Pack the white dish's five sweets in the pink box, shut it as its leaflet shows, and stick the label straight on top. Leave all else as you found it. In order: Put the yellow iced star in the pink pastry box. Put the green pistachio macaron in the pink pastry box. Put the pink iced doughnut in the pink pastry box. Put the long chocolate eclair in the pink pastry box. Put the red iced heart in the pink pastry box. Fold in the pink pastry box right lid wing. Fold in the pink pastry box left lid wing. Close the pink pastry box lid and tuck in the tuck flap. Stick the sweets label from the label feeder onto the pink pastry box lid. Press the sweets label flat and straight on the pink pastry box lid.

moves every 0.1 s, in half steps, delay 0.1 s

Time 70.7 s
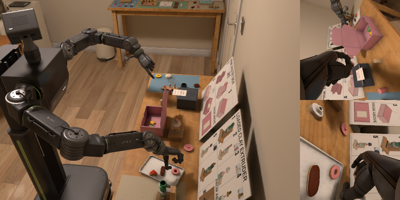C538 R520746442527585455585500552025t513514591i513566591m505537562r492534556l482532550e425682419 L497712586559580509475507597000t528434579i525408602m504466554r492469550l482468545e402679641

hold
hold
R500520500t500498500i500502500
R503542499t500496500i500503500
R503552499
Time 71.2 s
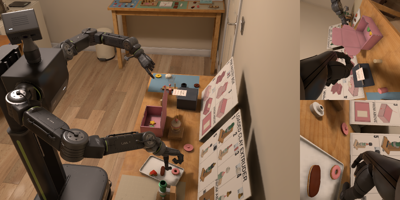C538 R520749442528585455585500552027t513512591i513567591m505537562r492534556l482532550e425684420 L497712586559580509475507597000t528434579i525408602m504466554r492469550l482468545e402679641

R499548497
R490536494
R479524488
R472514484501500498500
R471510483
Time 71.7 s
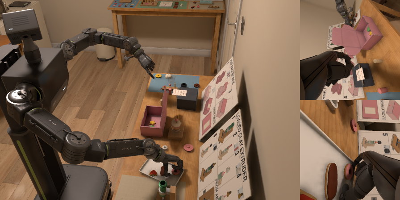C538 R518757441528585455585500553030t513510591i513568591m505537562r492534556l482532550e424689420 L497712586559580509475507597000t528434579i525408602m504466554r492469550l482468545e402679641

R478508487
hold
hold
hold
Rt501502500i500497500
Rt502505500i501495500
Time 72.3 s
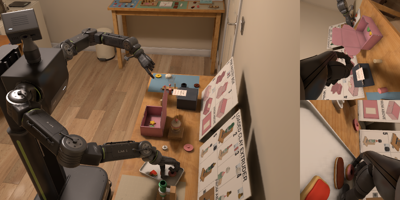C538 R515757440528585455585500553030t512511591i513569591m505537562r492534556l482532550e422689418 L497712586559580509475507597000t528434579i525408602m504466554r492469550l482468545e402680641

hold
Rt502505500i501495500
Ri501495500
hold
Ri500495501
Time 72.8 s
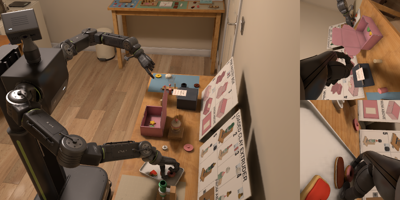C538 R515758439528585455585499553022t512515590i514563591m505537562r492534556l482532550e422689418 L497712586559580509475507597000t528434579i525408602m504466554r492469550l482468545e402680641

Rt501499500i500499500
Rt501501499i501497499m500500499r500500499l500501499
Rt501505499i501495498m500500497r500500497l501500498
R498502499i501494499
R498496499t501506499i501493499m500500497l501500498
R498490499t501506499m500500497r500500498l500500498
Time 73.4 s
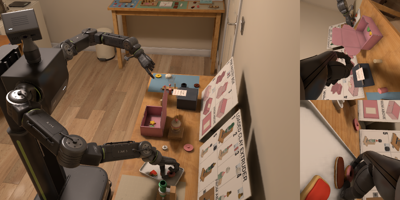C538 R515758439528585455585500553020t513516590i514561590m505537559r492534553l483532548e422689418 L497712586559580509475507597000t528434579i525408602m504466554r492469550l482468545e402680641

R498480499t501507499i501493499r500500498l500500498
R498470499t500504499i500496499m500500497r500500498l500500498
R498462499t500502500i500497500r500500498
R497460498l500501499
R498470499r499501499
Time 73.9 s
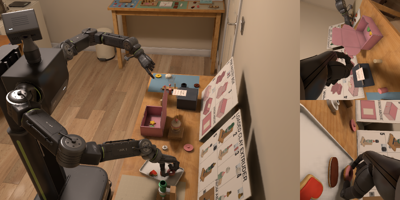C538 R516753439528585455585500553020t513517591i514561592m505537555r492534550l482533545e421686416 L497712586559580509475507597000t528434579i525408602m504466554r492469550l482468545e402679641

Rm500500501
R498494499
hold
hold
hold
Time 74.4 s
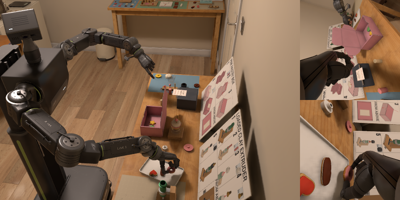C538 R516750439528585455585500553020t513517591i514561592m505537556r491535550l482534545e421685415 L497712586559580509475507597000t528434579i525408602m504466554r492469550l482468545e402679641

R489494519500492500500
R479488541500484500500
R466480570500476500500e496484491
R456474592500468500500
R447470608500464500500t500503499i501495498
R445470614500460500500t500504499m500501499r500501499l500501499
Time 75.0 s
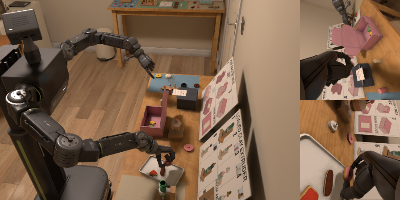C538 R510746452535585460576500565020t513517591i514561592m505537556r491535550l482534545e420682414 L497712586559580509475507597000t528434579i525408602m504466554r492469550l482468545e402680641

R444468616500460500500i501494498m500501498r500501498
R446470617502458501500t500505498i501494498
R450470619502458501500t500506498i501493498m500500498r500501498l500501499e524476523
R457472623502456501500e529476530
R473476626500456500500t501505499i501495499l500500499e541478549
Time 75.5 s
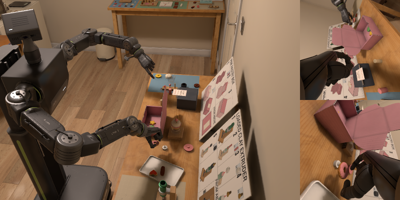C538 R500740478546584472553500585013t513521589i515555590m505538554r491536548l482535544e423679416 L497712586559580509475507597000t528434579i525408602m504466554r492469550l482468545e402679641

R489482627500456500500t501504500m500500499e550478566
R510488626500458500500t501500501i500498502m500499509r500497508l501498507
R516492592502468501500t501501502i500498503l501498507
R510496550t501502501i500498502
Rt500504501i500496501
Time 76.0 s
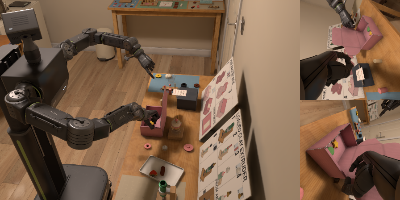C538 R500737503551585486527500596007t515525590i515551592m505536561r492533554l482533549e432674429 L497712586559580509475507597000t528434579i525408602m504466554r492469550l482468545e402679641

Rt500504500i500495500
Rt500504500i501495500
R498498499t500503500i501495500
Rt500503500i501496500
Rt500504500
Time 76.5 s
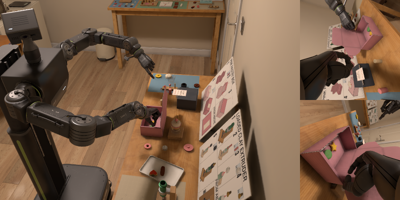C538 R500737504551585487525500597000t515530591i516544592m505536562r492533555l482533550e432674430 L497712586559580509475507597000t528434579i525408602m504466554r492469550l482468545e402679641

Rt500504500
R494498494500498500500t500496500i499509500
R492498486500494500500t499489500i498514499
R484498472500486500500t499484500i497518499
R474500453500474500500t498483500i497518499
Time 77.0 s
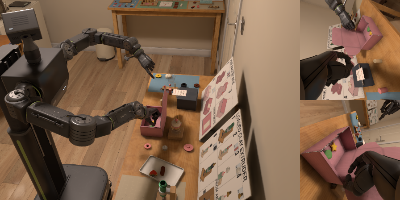C538 R499737503552585488523500597007t514526591i515553592m505537562r492533555l482533550e431673428 L497712586559580509475507597000t528434579i525408602m504466554r492469550l482468545e402679641

R466504439500464500500t498487501i498513500
R463510428500460500500t498492500
R467522430500458500500
R469538438500456500500
R474546450502458501500t501499500
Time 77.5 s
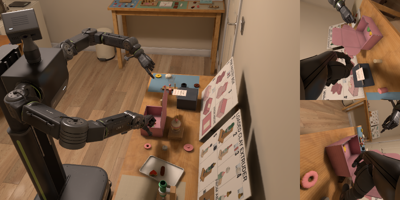C538 R493739490553585501496501600030t512510591i513569591m505537562r492533555l482533550e424674417 L497712586559580509475507597000t528434579i525408602m504466554r492469550l482468545e402679641

R480546463502466501500
R486534476501476498500
hold
R496506495
R498500499500498500500
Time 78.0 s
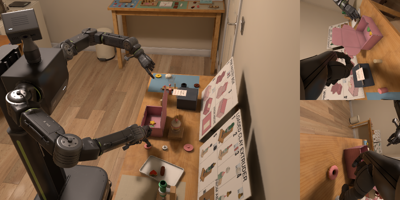C538 R490747485552585513476500597031t513510591i513569591m505537562r492533555l482533550e420684414 L497712586559580509475507597000t528434579i525408602m504466554r492469550l482468545e402679641

R498500499
hold
hold
R498516499
R496534500
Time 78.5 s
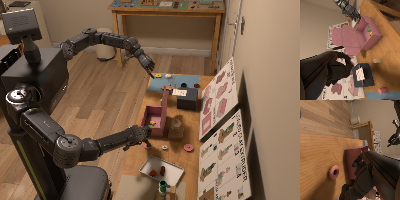C538 R490748484552585513476500597031t513510591i513569591m505537562r492533555l482533550e420685414 L497712586559580509475507597000t528434579i525408602m504466554r492469550l482468545e402679641

R496548500500502500500
R496548500e504524514
R496542500
R497534498498500499500
R496522500
